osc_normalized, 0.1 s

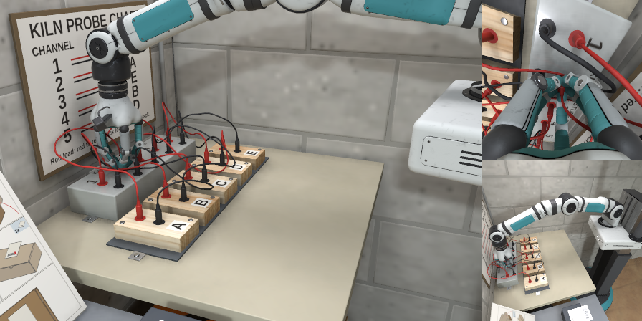R 766 208 83, 1 1 -100, 91 -42 0, 5, tips 0 -10 146, 9 -3 147, 6 8 146, -7 9 147, -11 -3 146. Base. Camera 34 858 468, 50 -78 -38, -84 -54 0

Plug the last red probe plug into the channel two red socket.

[-0.003, 0.006, 0.023, 0.000, 0.000, 0.000, 0.58, 0.000, 0.000, 0.000, 0.000, 0.000, 0.000, 0.000, 0.000, 0.000, 0.000, 0.000, 0.000, 0.000, 0.000, 0.000, 0.000, 0.000, 0.000]
